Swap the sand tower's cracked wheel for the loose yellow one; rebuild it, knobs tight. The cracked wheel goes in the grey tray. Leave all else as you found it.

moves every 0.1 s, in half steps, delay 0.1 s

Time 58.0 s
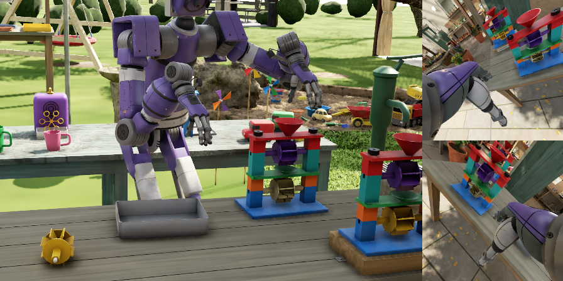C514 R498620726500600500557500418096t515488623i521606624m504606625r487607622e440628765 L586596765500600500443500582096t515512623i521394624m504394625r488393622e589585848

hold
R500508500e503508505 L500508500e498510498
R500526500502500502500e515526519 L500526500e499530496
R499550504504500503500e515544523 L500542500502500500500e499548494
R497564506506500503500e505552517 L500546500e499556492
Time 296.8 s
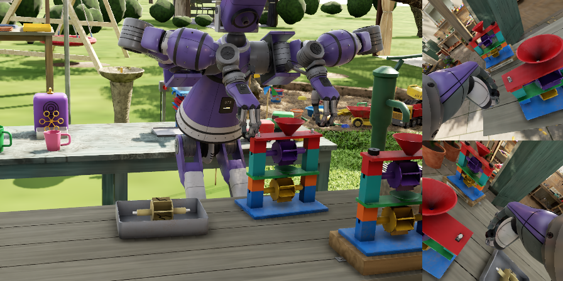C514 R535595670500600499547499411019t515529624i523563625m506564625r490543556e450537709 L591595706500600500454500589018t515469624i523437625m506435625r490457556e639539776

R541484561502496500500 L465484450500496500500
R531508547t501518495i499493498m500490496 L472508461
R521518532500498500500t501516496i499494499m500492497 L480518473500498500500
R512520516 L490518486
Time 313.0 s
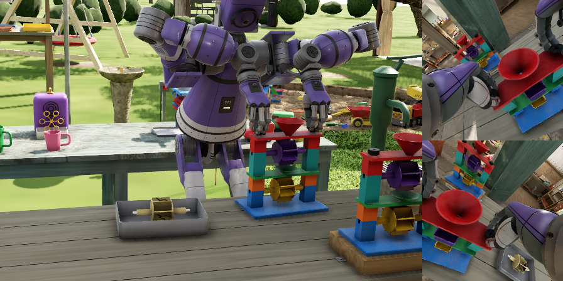C514 R542601681500600500514500401018t514529624i524563625m506561625r490540558e469529707 L584601698500600501487499599018t516470624i524439625m506436625r490459557e638540773

R502500500500572500500e573490497 L500498500500572502500
R500500500500562500500t504519494r500501499 L500500498500562500500
R500500500500548502500t502509498i499496499m500496499 L500498498498548500500t500491498i499504499m500504498
R502500500500532502500t500499500i500499500m500499500r500499500 L498498500498534500500t500499500i500500501m500501500e503506505
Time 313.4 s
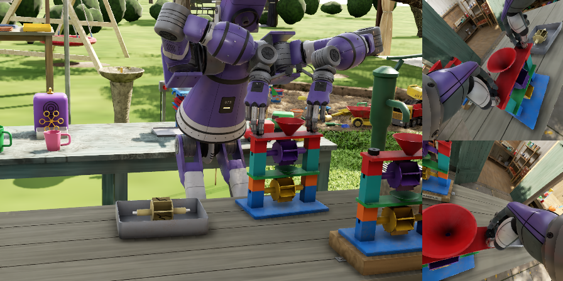C514 R542601681500600500466500406018t514529624i524563625m506561625r490542557e480528707 L584601698500600500534500594018t516470624i524439625m506436625r490458557e641544778

R502500500500518500500i500501500m500501500r500499501 L500498500500518500500t500501500i500499500m500499500
Rt500499500i500502500m500501500 Lt500501500i500499500m500498500
Rt501499500i500502500m500502500 L500500500500502500500t500501499i500498499m500498499
Rt501498500i500503500m500502500 Lt500502500i500497500m500497500
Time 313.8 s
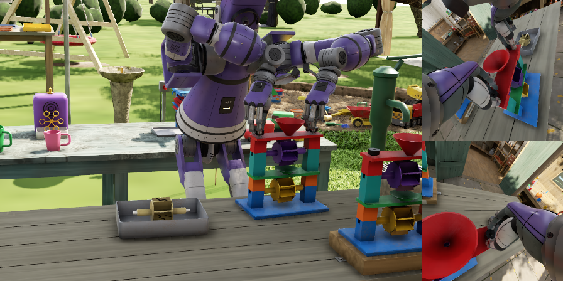C514 R542601681500600500455500411022t513526624i524565625m506563626r490541558e483528707 L584601697500600500545500589022t516473624i524438626m506434625r490458557e641544778

Rt501492500i500508500m500511499r500500503 Lt499509500i500489500m500492500r500501504
Rt501493500r500499505 Lr500501505
Rt501496500r500499506 Lt499504500r500501506
Ri499502500r500500505 L500502502m501499500r500501505
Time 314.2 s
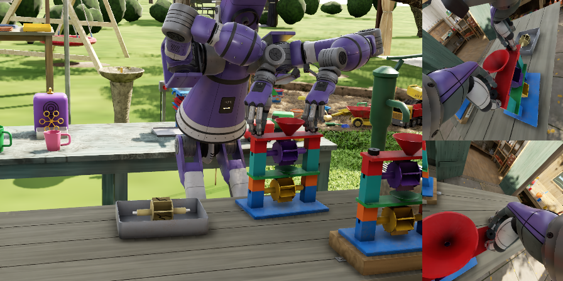C514 R543601681500600500455500411038t514520624i524572625m506573625r490540562e483528707 L584601697500600499546501589038t515481624i524428626m506427625r490459561e641544778

Lr500501504
Rm501500501 L500502500
Rr500500501
hold
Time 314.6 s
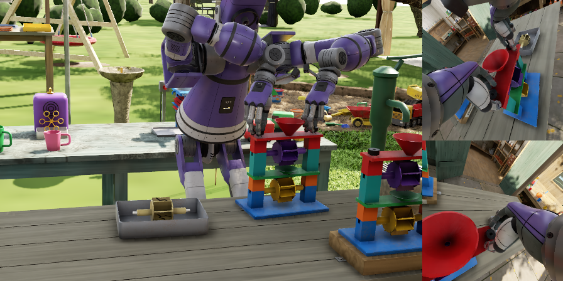C514 R543601681500600500455500411039t515519624i523573625m507574626r490540566e483528707 L584601698500600499545501589038t515480624i524427626m507426625r490460566e642544778

hold
R500500500500494500500 L500500500502492500500
R500500500500484500500 L502500500500484500500
R500500500500470500500e477494503 L502500500500468500500
R500500500500456500500 L500500500500454500500
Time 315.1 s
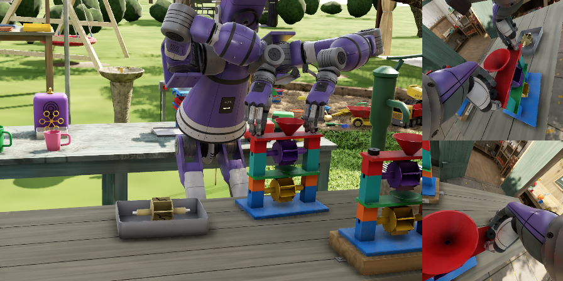C514 R543601681500600500462500407039t515519624i523573625m507574626r490540566e480528707 L585601698499600500538500592038t515480624i524426626m507427625r490460566e641544778

R500500500500440500500 L498498500500440498500
R498500500500428500500 L498500500500428498500e477476468
R498500500500420500500 L498500500500418500500
R498500500500416500500t500503500i500497500m500496500e422518508 L500500500500412502500t500498500i500504500m500503500e458470447
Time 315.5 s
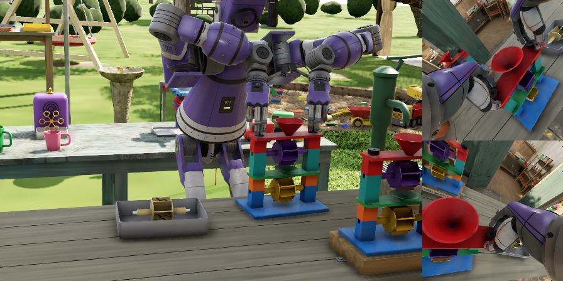C514 R543601681500600500506500400039t515519624i523573625m507574626r490540566e467530707 L585601698500600500494500600038t515480624i524426626m507427625r490460566e637539772

R500500500500412500500t500505500i500495500m500494500 L500500498500410500500t500496500i500506500m500505500
R500498498500410500500t500505500m500494500 L500498498500408500500t500496500i500506500m500505500
R498500500500414498500t500505500i500495500m500494500e444526511 L498500500502412500500t500496500i500506500m500505500e439482436
R498500498500424498500t500504500i500495500m500494500 L498502500502420500500t500497500i500506500m500505500
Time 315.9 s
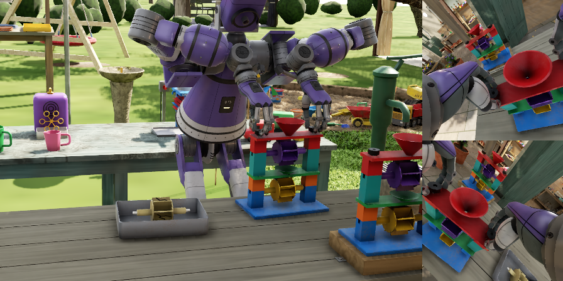C514 R543601681499600500563500422029t515524624i523569625m507568626r490540566e453535709 L585601697499600499436500577029t515476624i524432626m507431625r490460566e627535760

R500500500500432498500t500504500i500495500m500494500 L500502502500430498500t500497500i500501500m499500500
R500500500500444500500t500504500i500499500m500500499 L500500502500442500500t500497501m500499500
R500500500500460500500t500504499i500498499m500497498 L500500500500460500500t499496501
R500500500500476500500t501510497i499494498m499494497r500500498 L498500500502478500500t499495500e482494487
